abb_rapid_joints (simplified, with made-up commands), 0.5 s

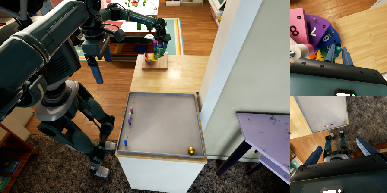R joints 129 38 -93 114 -53 97 -103, 332 -120 469, 0 0 -100, 0 -100 0, 110. L joints 81 62 -96 66 -110 68 72, 541 555 174, 18 33 -93, 87 -50 -1, 23. Torso joints 455. Base. Camera 531 -546 801, -10 67 -74, 99 10 -4
T_ROB_R: MoveAbsJ [129.1,38.3,-93.1,113.8,-53.3,96.7,-103.0], v10, fine, tool0;
T_ROB_R: g_MoveTo 110.0;
T_ROB_L: MoveAbsJ [81.2,61.5,-96.3,66.4,-109.9,67.9,71.9], v10, fine, tool0;
T_ROB_L: g_MoveTo 22.5;
Set_torso [454.6];
Set_base [0.0,0.0,0.0];

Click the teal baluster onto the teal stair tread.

T_ROB_L: MoveAbsJ [82.1,62.0,-95.9,67.4,-110.0,69.2,71.8], v10, fine, tool0;
Set_base [0.0,-0.1,0.0];
